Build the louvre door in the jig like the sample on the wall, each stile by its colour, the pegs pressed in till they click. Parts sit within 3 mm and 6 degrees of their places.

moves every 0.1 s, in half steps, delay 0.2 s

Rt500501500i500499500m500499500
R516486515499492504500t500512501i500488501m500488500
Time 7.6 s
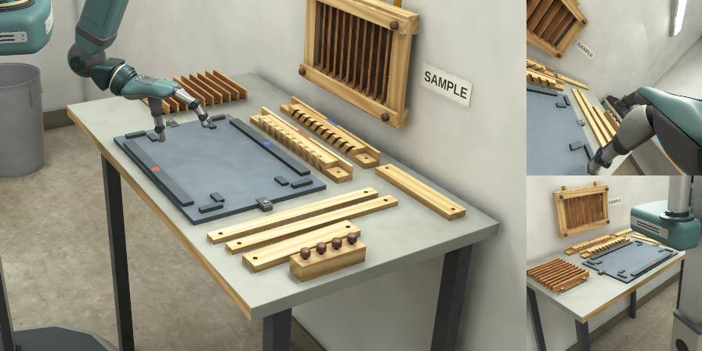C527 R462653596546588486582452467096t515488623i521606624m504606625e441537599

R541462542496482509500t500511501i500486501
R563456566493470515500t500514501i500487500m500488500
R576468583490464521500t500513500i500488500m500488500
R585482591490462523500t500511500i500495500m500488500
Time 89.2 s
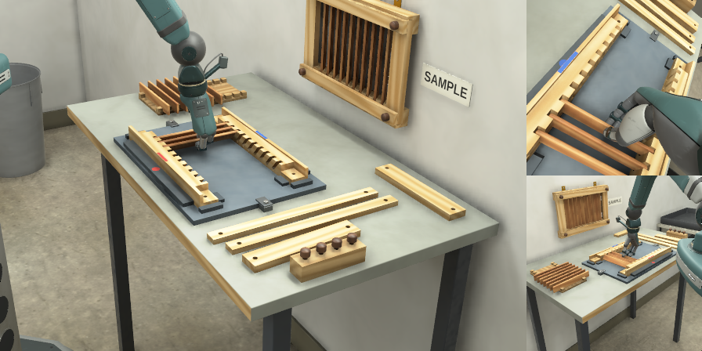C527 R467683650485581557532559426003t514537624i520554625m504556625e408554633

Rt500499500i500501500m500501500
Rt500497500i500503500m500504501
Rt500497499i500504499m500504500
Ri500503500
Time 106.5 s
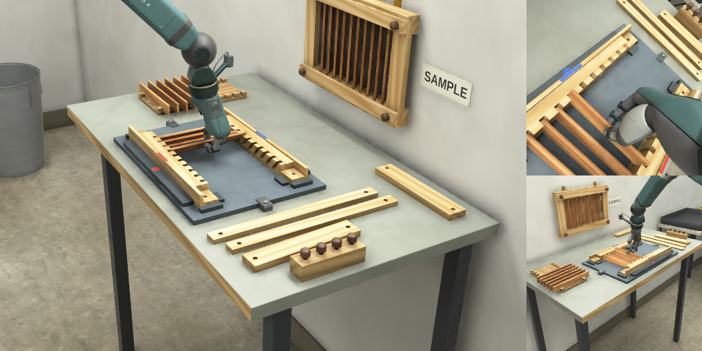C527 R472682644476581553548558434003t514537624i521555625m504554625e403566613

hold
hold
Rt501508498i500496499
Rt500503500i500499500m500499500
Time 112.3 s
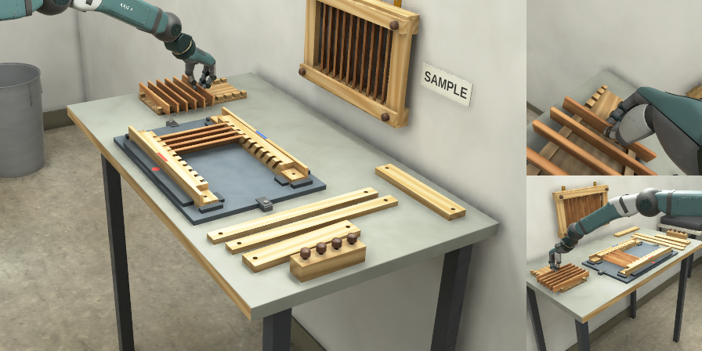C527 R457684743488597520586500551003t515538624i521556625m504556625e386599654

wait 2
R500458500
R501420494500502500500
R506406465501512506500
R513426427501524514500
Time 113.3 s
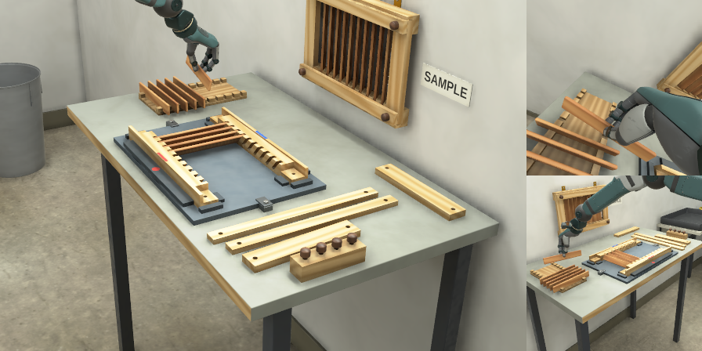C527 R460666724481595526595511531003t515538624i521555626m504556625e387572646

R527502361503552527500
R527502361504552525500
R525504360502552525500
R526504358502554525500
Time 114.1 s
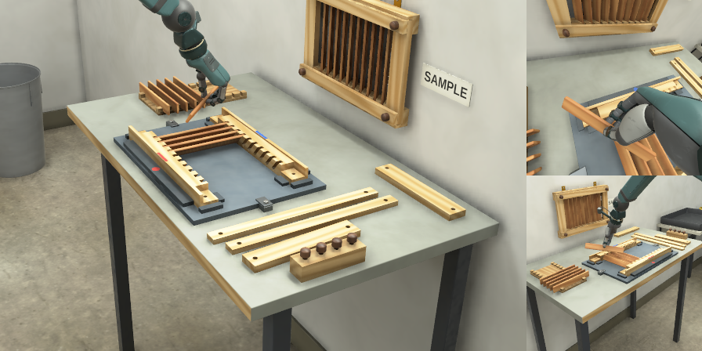C527 R470667670478585548583542463003t515538624i521555626m504556625e394556623

R523502360502558521500t501509497i499493497m501496498
R522506366502556521500
R518522389501546516500
R513542419502534513500
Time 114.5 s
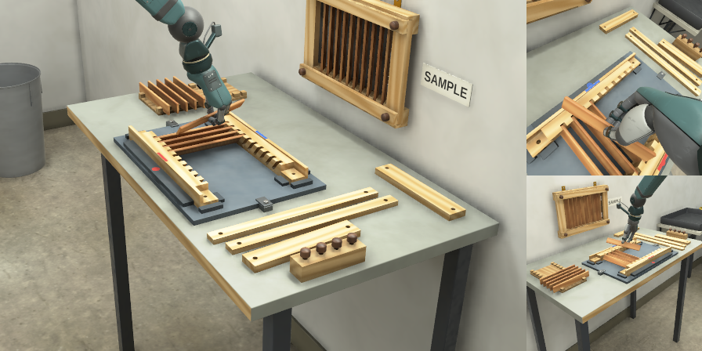C527 R474667646486582556559552438003t515538624i521555625m504555625e396554614

R506546456501520506500
R501536484
R499518496
R500506498
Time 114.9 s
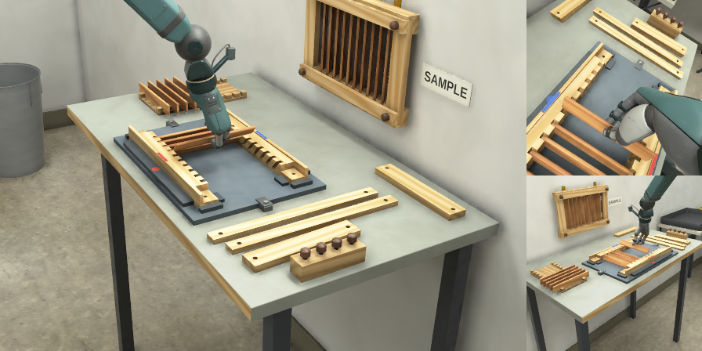C527 R477674632492580559540557428003t515537624i521555625m505555625e400558607

hold
hold
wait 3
R503502507500498502500
R506506513
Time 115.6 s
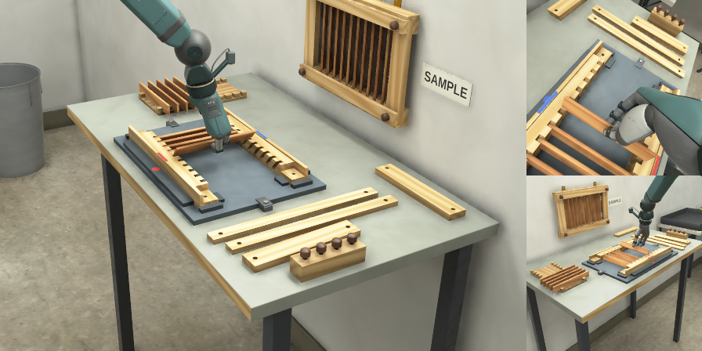C527 R477675632492580559540557428003t515537624i521555625m505555625e401559607

R504510513500498502500
R498512510
R496512509
R494512509
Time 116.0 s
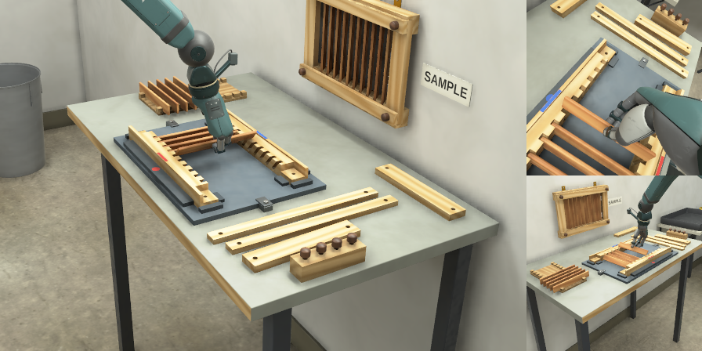C527 R477677634491580559540557428003t515537624i521555625m505555625e402561608

R493508505
R490506500
R489502496
R488504498
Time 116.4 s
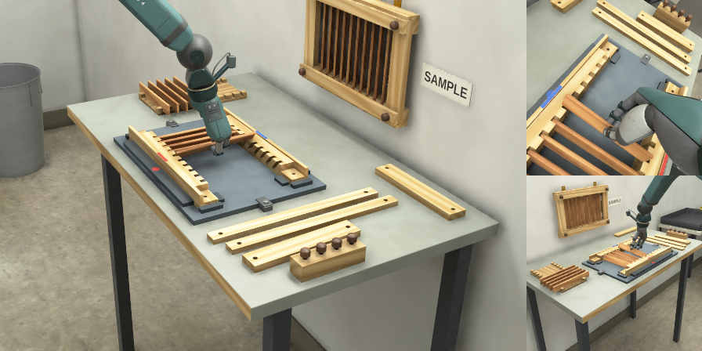C527 R476679635491580559540557429003t515537624i521555625m505555625e402561609

R491510504
R490518512
R491522517500500502500
R491522517
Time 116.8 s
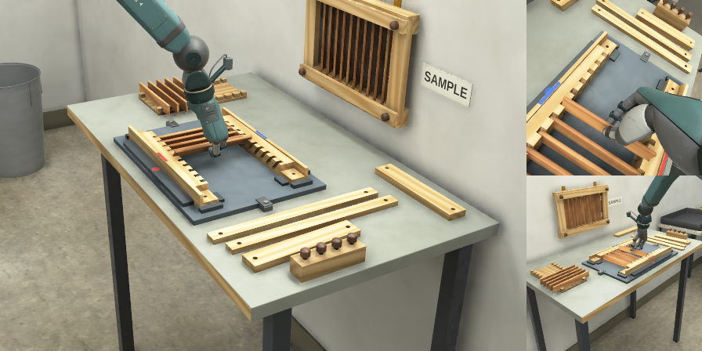C527 R475680636491580559541557429003t516537624i521555625m505555625e402561609

R494514511
hold
hold
R500500500
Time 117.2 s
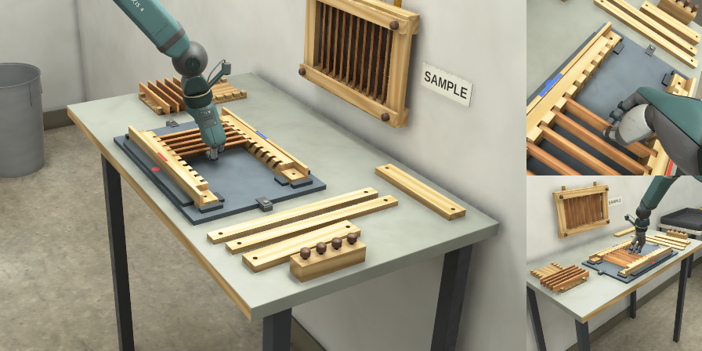C527 R473684639490580559540558429003t516537624i521555625m505555625e402564611

Rt499510497i500495498
hold
R500500500500500500500
R500500502
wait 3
Rt499505499i500497499m500498499
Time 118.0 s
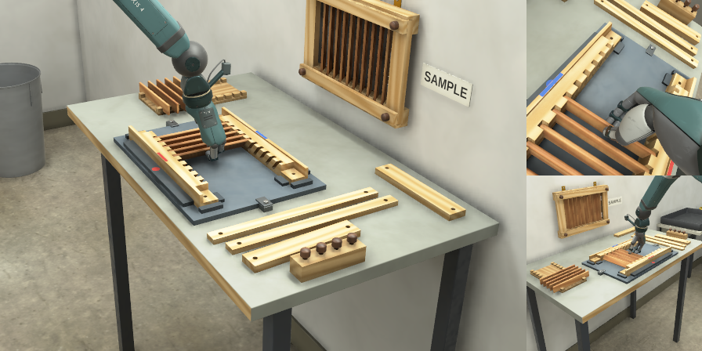C527 R473684639490580559540558429003t516538624i521555625m505555625e402564611

Rt499500500i500499500m500499500
Rt500498500i500502500m500502500
Rt500497500i500504500m500504500
Ri500503500
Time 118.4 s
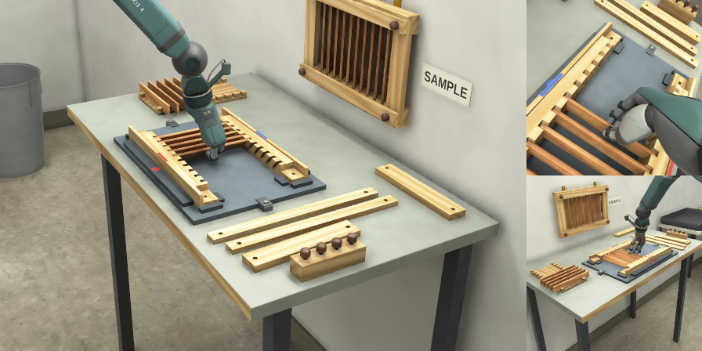C527 R473684639490580559540558429005t516536625i521556625m505556626e403564611

Rm500502500
Ri500501500m500501500
Ri500501500m500501500
hold
Rt499499500i500501500
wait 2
R508462487500502500500
R515428484500500498500
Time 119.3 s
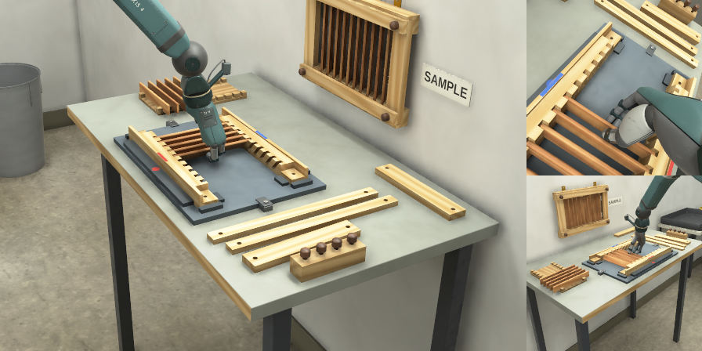C527 R473684639490580559540558429012t515533624i521560625m505560625e402564611

R503432531500478490500
R483468592499454484500
R474492631497440481500
R473498639496438479500
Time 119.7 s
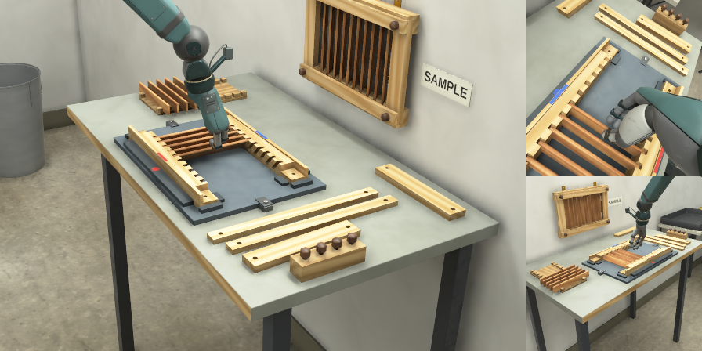C527 R475673639490580559545556431012t515533624i521560625m505560625e399558610

R471498637498438479500
R469500639498440477500
R468500641498442477500
R468500641496442475500
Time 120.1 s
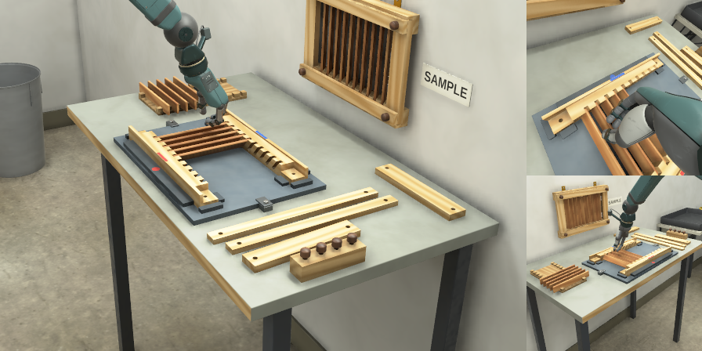C527 R469672666478584550577546456012t515533624i521560625m505560625e395558622

R469498639496442475500
R466498640497444473500
R466500640499446473500
R464500640499446473500
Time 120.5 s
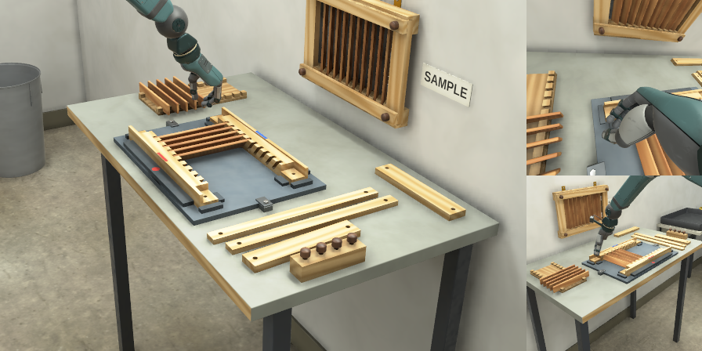C527 R463672693474589537595531492012t515533624i521560625m505560625e391562634

R464500640497448471500
R465500634499450471500
R471510617498458475500
R475520595500466480500
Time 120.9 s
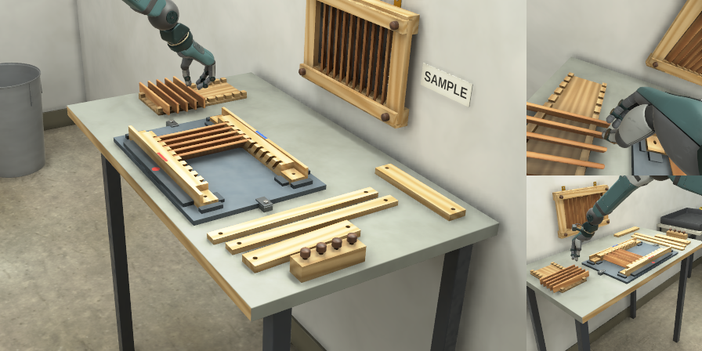C527 R456672720479594526595513528012t515533624i521560625m505560625e387571645

R486528556500480488500
R493528525
R499518504
hold
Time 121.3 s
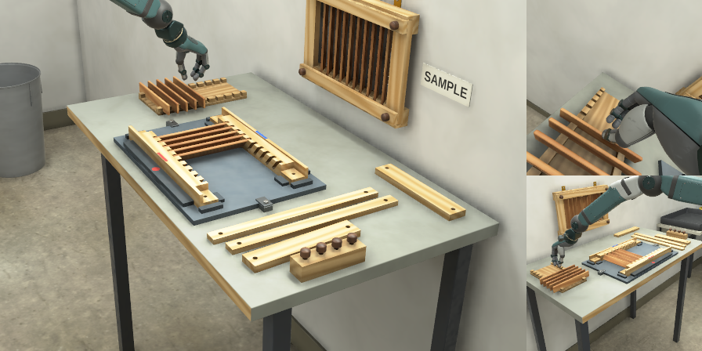C527 R451676739487597520586501551012t515533624i521560625m505560625e384582653

R500502500
hold
R500500500
hold
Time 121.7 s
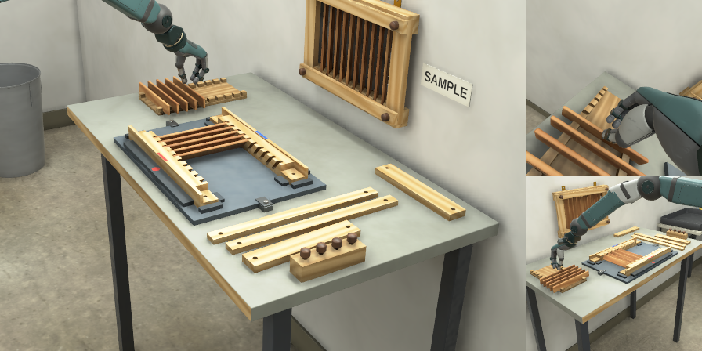C527 R451678740487597521586500551012t515533624i521560625m505560625e384585654

hold
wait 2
R500512498500500498500
R499522496
R499530496
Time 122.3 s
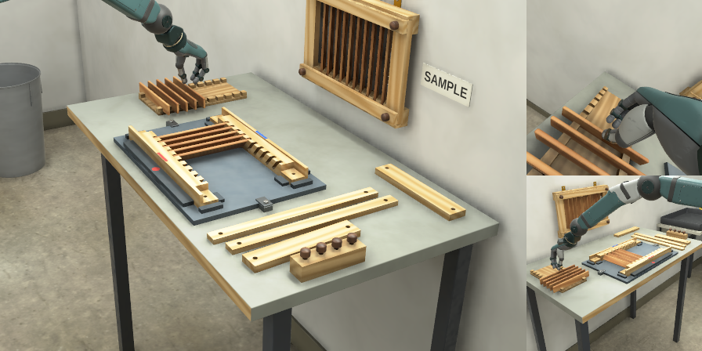C527 R451678740487597521586500551012t515533624i521560625m505560625e384585654

R500526498
R500518500
hold
hold
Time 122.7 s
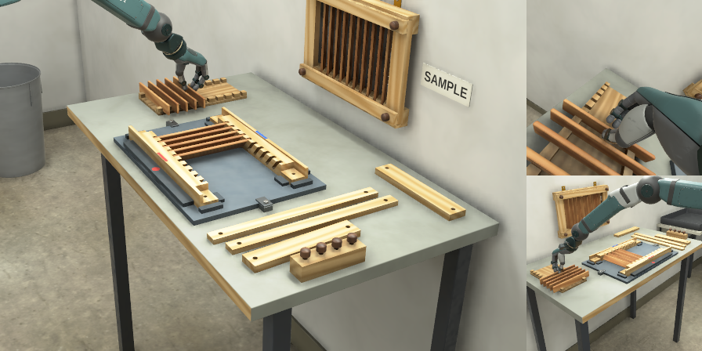C527 R451684739488597521586500551012t515533624i521560625m505560625e384588654

Rt500506500i500496500m500495500
hold
Ri500495500m500495500
Rt500501500i500495500
